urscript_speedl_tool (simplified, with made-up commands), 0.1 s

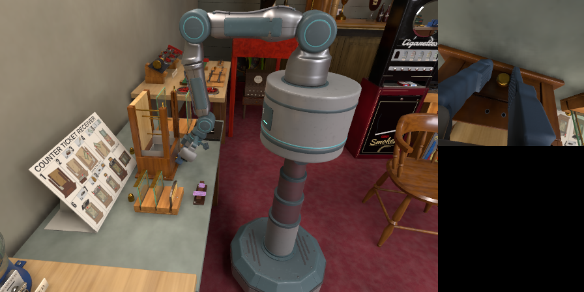R -173 711 1024, -52 85 5, -7 1 -100, 32. Base. Camera 743, 1 52 85, 100 -2 0

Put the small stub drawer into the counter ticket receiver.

speedl(in_tool([-0.004, 0.006, -0.054, 0.00, 0.00, 0.00]), a=5)
rq_move(164)
set_base([0.000, 0.000, 0.00])
